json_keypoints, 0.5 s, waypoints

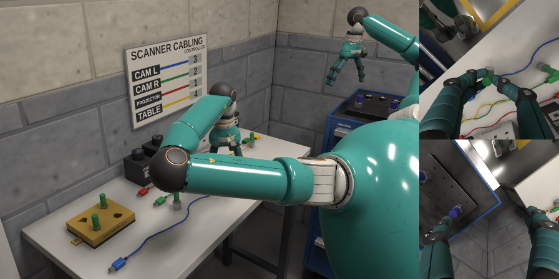R 412 -389 267, 0 1 -100, 33 94 1, 126, tips 0 -75 146, 12 74 147, -12 74 147. L 362 257 116, -3 -6 -100, 42 90 -7, 5, tips 0 12 145, 12 -10 147, -12 -10 146. Base. Camera -291 818 634, 72 -55 -44, -61 -80 0
{"right": {"points": [412.3, -390.2, 386.6, 388.3, -458.5, 266.2, 436.5, -320.5, 267.1], "thumb": [0.0, -74.9, 145.6], "index": [11.5, 73.7, 146.7], "middle": [-11.5, 73.7, 146.7]}, "left": {"points": [366.4, 264.9, 235.9, 367.6, 268.6, 115.3, 357.1, 246.2, 117.1], "thumb": [0.0, 11.5, 145.3], "index": [11.5, -10.5, 146.9], "middle": [-11.5, -10.2, 146.2]}, "base": [0.0, 0.0, 0.000]}

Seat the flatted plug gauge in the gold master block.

{"right": {"points": [412.5, -390.0, 386.4, 388.5, -458.3, 266.0, 436.7, -320.4, 266.8], "index": [11.5, 73.6, 146.8], "middle": [-11.5, 73.6, 146.8]}, "left": {"points": [373.9, 326.6, 240.4, 374.1, 327.1, 120.0, 355.9, 318.9, 121.5], "thumb": [0.0, 2.1, 141.3], "index": [11.5, -2.2, 143.7], "middle": [-11.5, -3.3, 143.6]}, "base": [0.1, 0.0, 0.000]}
